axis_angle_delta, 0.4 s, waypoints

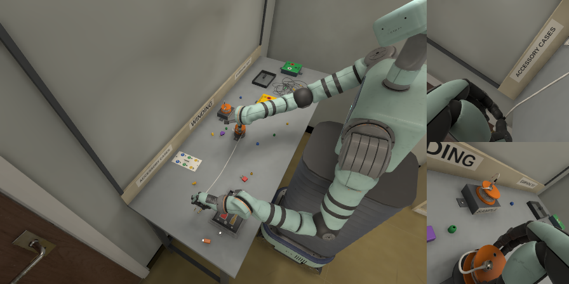R 497 4 60, 1 0 -100, 42 -91 1, 50, tips 13 8 105, 18 71 105, 3 70 106. L 434 478 89, 47 27 -84, -84 -16 -52, 0, tips 14 -31 91, 16 -45 92, 5 -37 57. Base. Camera 163 737 906, 36 -52 -77, -85 -53 -3

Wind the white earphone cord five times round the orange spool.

right position: 0.0 0.0 0.0; rotation: -0.01 0.01 1.00 13.7; gripper: 3.5; thumb: 0.1 0.4 0.0; index: 0.0 -0.3 0.0; middle: 0.0 -0.2 -0.1
left position: 0.1 -0.4 -0.1; rotation: -0.29 0.96 0.00 0.6; gripper: 0.0; thumb: 0.1 -0.3 -0.2; index: 0.0 0.3 -0.2; middle: 0.0 0.0 0.0
base: 0.0 0.0 0.0
